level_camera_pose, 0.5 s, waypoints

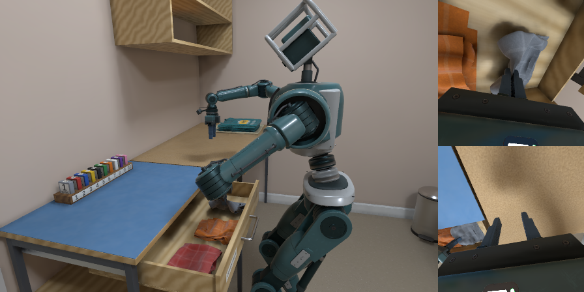R -45 356 1480, -1 100 0, 29 0 96, 43. L 12 564 1086, 12 91 40, 25 -42 87, 3. Base. Camera 1303, -1 27 96, 100 2 0
R489589620499600500529500596043 L503641522512591540525458587003 B500500500

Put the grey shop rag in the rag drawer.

L502647519511593536525462589001
